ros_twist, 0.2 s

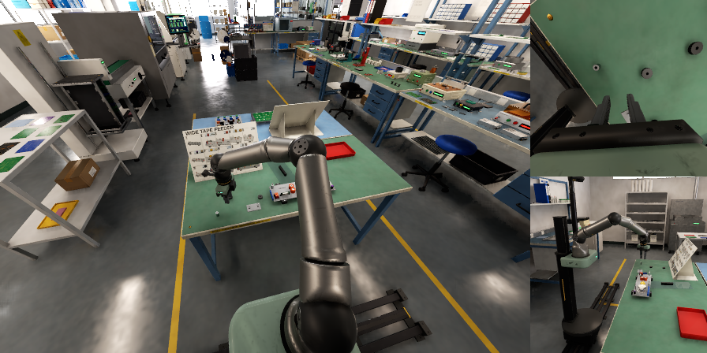R 581 188 896, 1 0 -100, 93 -38 1, 30. Base. Camera 13 132 1566, 70 -16 -70, -22 -98 0

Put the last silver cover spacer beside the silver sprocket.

twist: {linear: {x: -0.066, y: 0.199, z: -0.006}, angular: {x: -0.05, y: 0.01, z: -0.31}}
gripper: {position: 0.030}
cmd_vel: {linear: {x: 0.000, y: 0.000}, angular: {z: 0.00}}
